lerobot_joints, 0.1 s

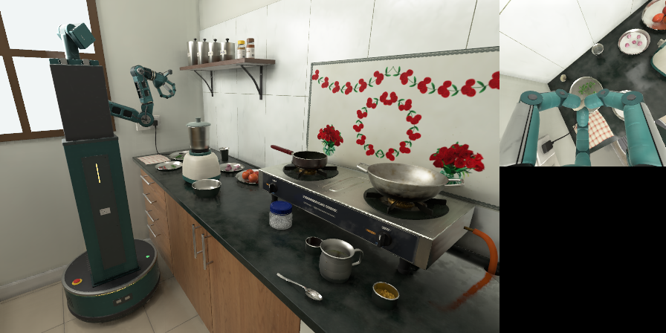R joints 103 61 129 26 -112 168, 29 -495 440, -5 -63 -77, -38 73 -57, 9, tips 0 -13 135, 10 6 135, -11 7 135. Torso joints 615. Base. Camera -1620 93 503, 78 -55 -30, -58 -81 0
{"j1.pos": 102.8, "j2.pos": 60.8, "j3.pos": 129.2, "j4.pos": 26.2, "j5.pos": -111.9, "j6.pos": 167.9, "grip.pos": 6, "thumb_x.pos": 0.0, "thumb_y.pos": -12.6, "thumb_z.pos": 135.3, "index_x.pos": 10.4, "index_y.pos": 6.0, "index_z.pos": 135.1, "middle_x.pos": -11.4, "middle_y.pos": 6.6, "middle_z.pos": 135.3, "t1.pos": 614.8, "forward.pos": 0.0, "left.pos": 0.0, "turn_left.pos": 0.0}

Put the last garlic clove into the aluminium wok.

{"j1.pos": 102.9, "j2.pos": 60.8, "j3.pos": 129.2, "j4.pos": 26.4, "j5.pos": -111.8, "j6.pos": 168.0, "grip.pos": 0, "thumb_x.pos": 0.0, "thumb_y.pos": -8.2, "thumb_z.pos": 132.8, "index_x.pos": 7.8, "index_y.pos": 2.9, "index_z.pos": 132.4, "middle_x.pos": -6.4, "middle_y.pos": 0.1, "middle_z.pos": 129.5, "t1.pos": 614.8, "forward.pos": -17.9, "left.pos": 0.0, "turn_left.pos": 0.0}
